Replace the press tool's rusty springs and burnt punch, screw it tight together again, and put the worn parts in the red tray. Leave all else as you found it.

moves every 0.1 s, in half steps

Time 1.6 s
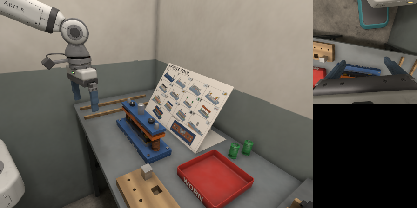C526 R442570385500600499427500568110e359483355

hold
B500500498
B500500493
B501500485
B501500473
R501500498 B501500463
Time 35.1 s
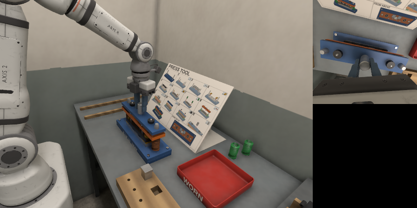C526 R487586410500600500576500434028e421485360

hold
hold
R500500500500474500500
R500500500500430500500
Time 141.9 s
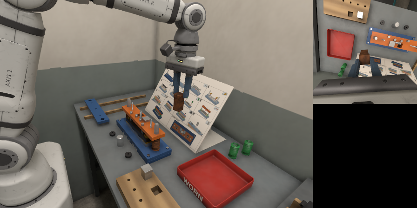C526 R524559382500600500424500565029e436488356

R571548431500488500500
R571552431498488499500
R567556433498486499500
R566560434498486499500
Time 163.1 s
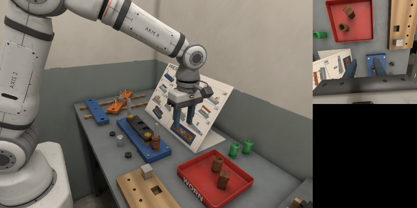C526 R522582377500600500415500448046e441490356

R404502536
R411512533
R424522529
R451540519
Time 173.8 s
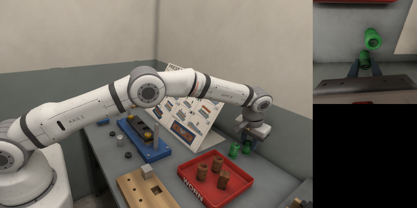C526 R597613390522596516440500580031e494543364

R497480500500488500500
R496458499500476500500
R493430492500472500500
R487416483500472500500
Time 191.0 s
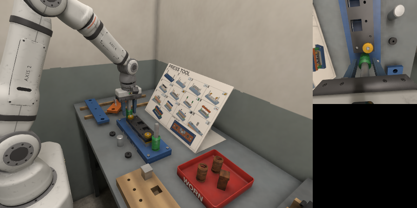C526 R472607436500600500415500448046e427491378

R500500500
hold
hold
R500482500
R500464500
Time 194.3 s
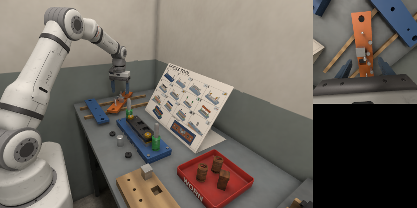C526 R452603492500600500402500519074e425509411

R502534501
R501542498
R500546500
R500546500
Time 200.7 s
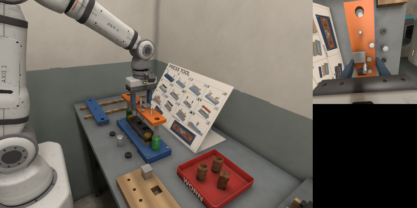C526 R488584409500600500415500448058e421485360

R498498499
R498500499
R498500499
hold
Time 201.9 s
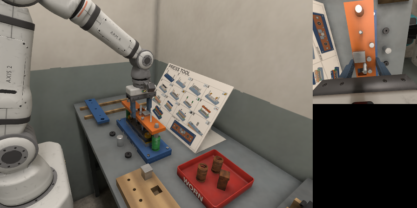C526 R488593410500600500415500448058e424486362

R498510499
R498512499
R498508499
R498502499
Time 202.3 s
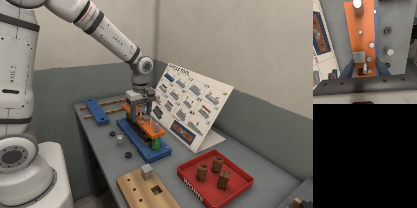C526 R488598410500600500415500448058e426487364

R498500499
R498500499
R498496499
hold
hold
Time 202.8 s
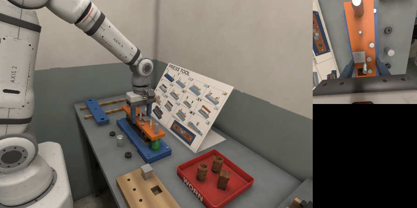C526 R488599410500600500415500448058e427487365

R498506499500500500516
hold
hold
hold
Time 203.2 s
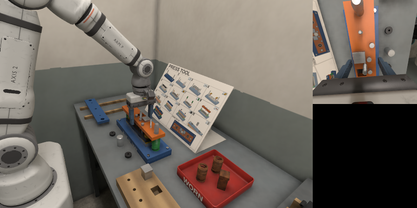C526 R488600410500600500415500448074e428487365

hold
hold
hold
hold
R500484500
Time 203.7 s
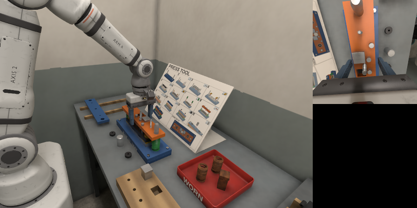C526 R487600409500600500415500448074e427487365

R500468497500502500472
R499452494500512500500
R503444490500524500500
R507444478500530500500
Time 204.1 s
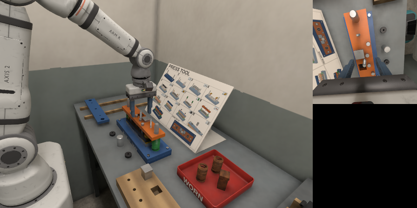C526 R488590408500600500409500458057e423486361

R507450463500534500500
R508462452500536500500
R509472444500536500500
R510482440500536500500
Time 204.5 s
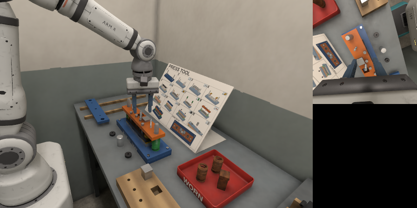C526 R490582397500600500401500483046e418484356

R510486440500536500500
R511492438499536502500
R512496437497536500500
R512498437498536499500
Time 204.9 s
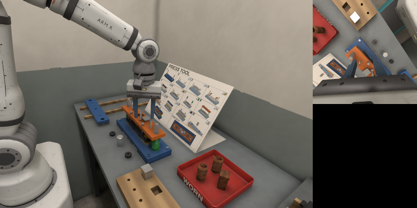C526 R492581384500600500401500510046e415483352

R511500438500536500500
R511504438500536500500
R512508437500536500500
R511512438498534499500
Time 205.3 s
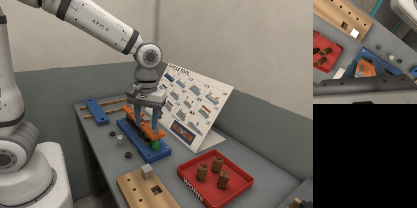C526 R494582371500600501407500536046e413483350

R510516440497534500500
R510522443499536502500
R510528446500536500500
R510536450500536500500
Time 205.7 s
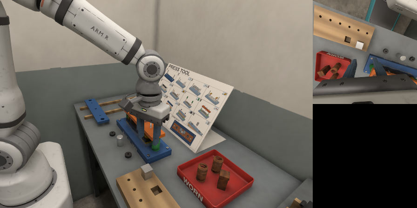C526 R496587359500600500419500559046e416483348

R507544458500536500500
R507552468500536500500
R504554478498536499500
R502550487498536499500
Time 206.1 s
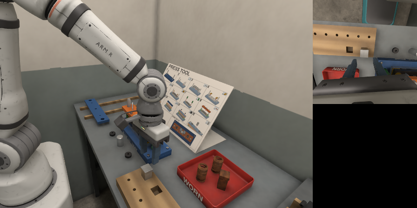C526 R497598353500600500438500579046e422484348

R500538493500532500500
R500520497500520500500
R500506500
hold
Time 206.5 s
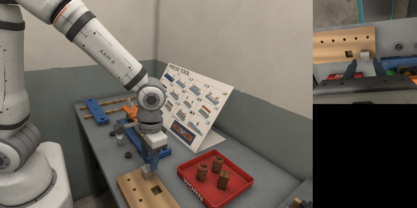C526 R497602352500600500448500586046e426485348

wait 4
R502500501
hold
hold
hold
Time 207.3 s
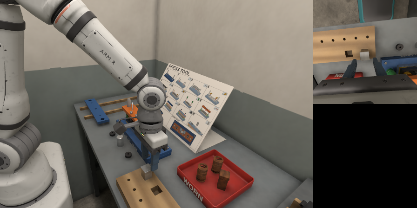C526 R498602352500600500448500586046e426485348

R498508499500498500500
R497516500500496500500
R497514500500496500500
R500510500
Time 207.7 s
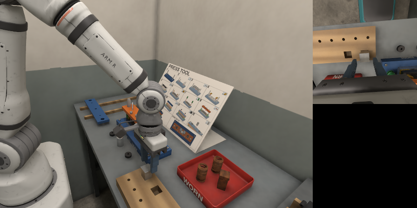C526 R497605352500600500446500584046e427485348

R500514500
R500518500
R500512500
hold
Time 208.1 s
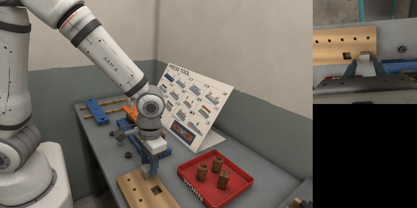C526 R497608352500600500446500584046e429486348

hold
R500500500500500500460
R500500500500500500460
R500500500500500500460
R500500500500500500460
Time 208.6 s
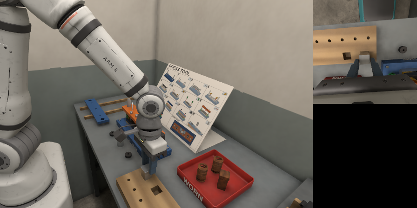C526 R497608352500600500446500584029e429486348

R500500500500500500467
hold
hold
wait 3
R500480500
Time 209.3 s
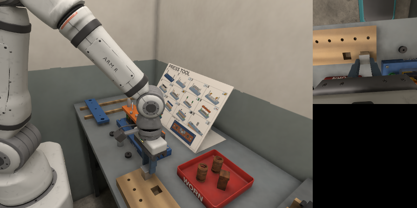C526 R497608352500600500446500584029e429486348

R500458500
R500432503
R498414509
R498402523
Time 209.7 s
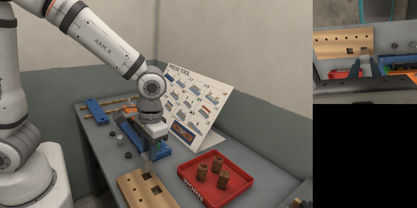C526 R497592354500600500446500584029e421484348

R494402538
R492410558
R490424574
R488440590502502501500
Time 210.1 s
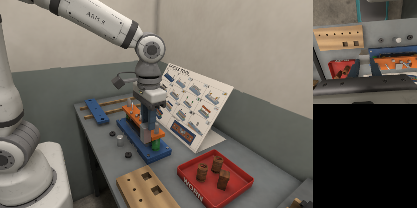C526 R495575367500600499447501584029e411483348

R486456599
R486470606
R486478609
R485486611
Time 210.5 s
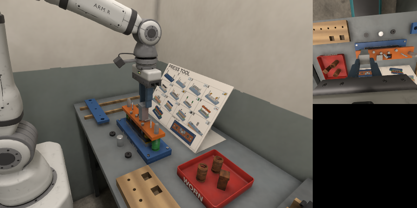C526 R492568389500600500447500585029e412483350

R484492610
R484498610
R486506606
R488522590
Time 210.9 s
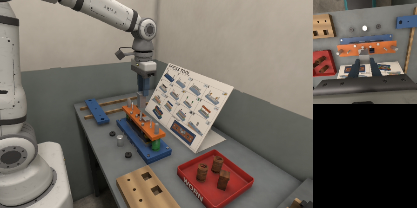C526 R489569411500600500447500585029e417484357

R491534566502502501500
R495540536
R499540512
R500526500500500500500
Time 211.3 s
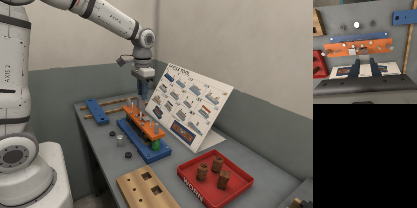C526 R488577418500600500448500585029e422485362

R501510498
R500502500
hold
hold
hold
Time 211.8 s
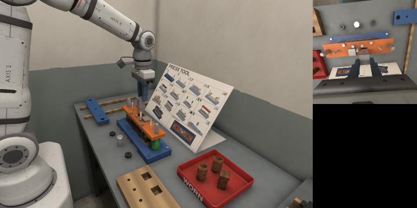C526 R488578418500600500448500585029e422486363

R498510499
R498520499
R498520499
R498512499
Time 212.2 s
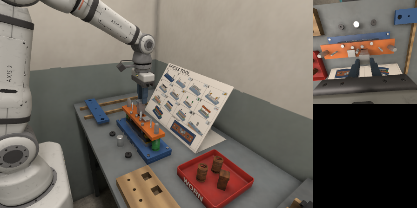C526 R488581418500600500448500585029e423486363

R498508499
R500508500
R500508500
R501510498
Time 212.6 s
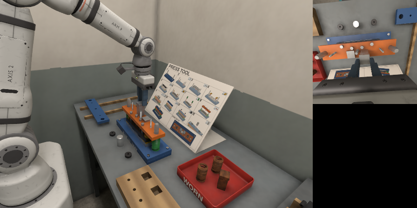C526 R488583418500600500448500585029e424486364

hold
hold
hold
R498500499
R498506499
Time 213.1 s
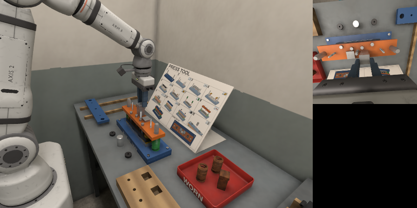C526 R488585418500600500448500585029e424486364

R498520499
R500534500
R500540500
R498538499
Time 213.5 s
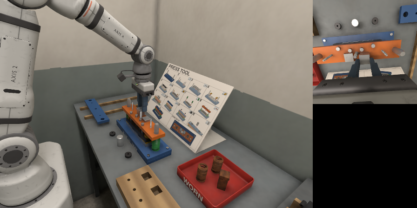C526 R488591418500600500448500585029e426487366

R498528499
R498518499
hold
R498502499
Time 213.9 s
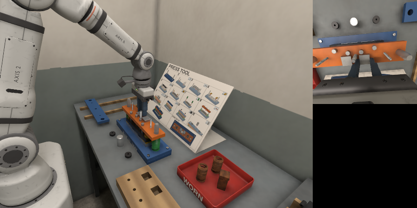C526 R488596418500600500448500585029e428488367

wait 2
R498502499499500502510
R498502499499500502509
hold
R500500500500500500500
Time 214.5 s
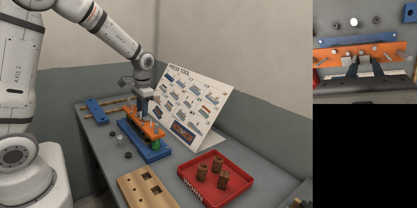C526 R488596418500600500448500585038e428488368

hold
R500500500
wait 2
R500484500
R500466500500500500537
R500450500500496500500
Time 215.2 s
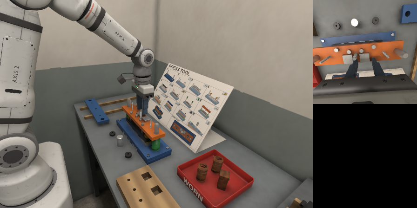C526 R488591418500600500447500585044e427487367

R495444504500488500500
R478450516500478500500
R456464530500468500500
R439478542500464500500
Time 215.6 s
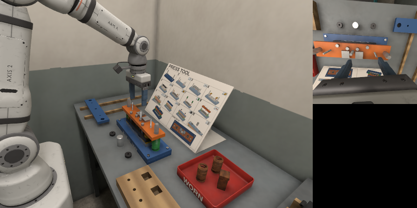C526 R482582422500600500433500574075e422486364

R431486546500462500500
R429494549500462500500
R428500551500462500500
R428504551500464500500
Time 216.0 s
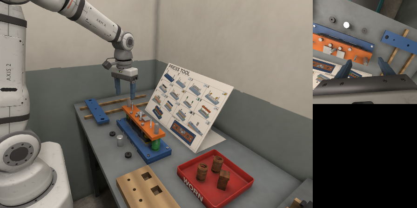C526 R467581433501600499415501552075e417485365

R426504550502464501500
R427506548502462501500
R429508549500462500500
R429512549499464502500
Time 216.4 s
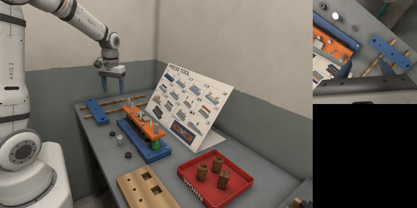C526 R451583443501600500404501527075e414485367

R429516549500464503500
R430520548502462501500
R431526546502462501500
R434534546500462500500
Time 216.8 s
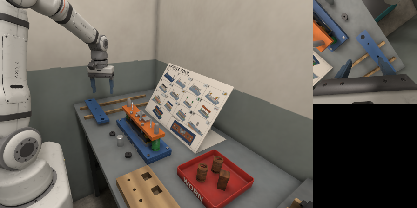C526 R437588453500600500400500500075e412487374

R438542544500464500500
R444554538502464501500
R453564533502462501500
R465570524500462500500
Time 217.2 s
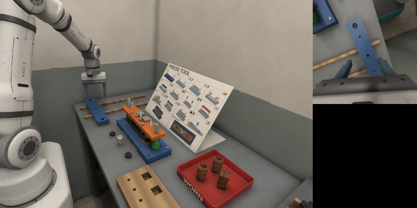C526 R426600461500600500404500472075e411490384

R477570515500464500500
R487558508502464501500
R496542502502466501500
R500522500500478500500
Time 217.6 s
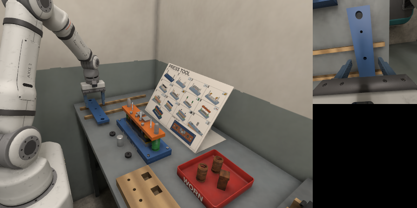C526 R423611463500600500414500449075e411494392

R500508500
hold
hold
R500508500
R500516500
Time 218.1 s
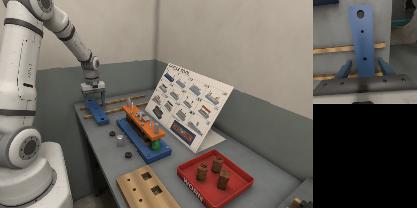C526 R423612463500600500415500448075e411494393

R500526500
R500528497
R500528497
R500524500
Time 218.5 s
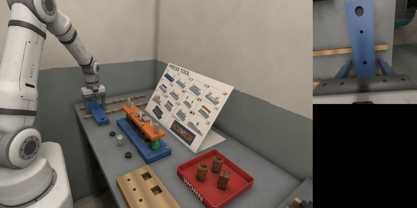C526 R423617463500600500415500448075e411496396

hold
hold
R500498500
R500500500500500500460
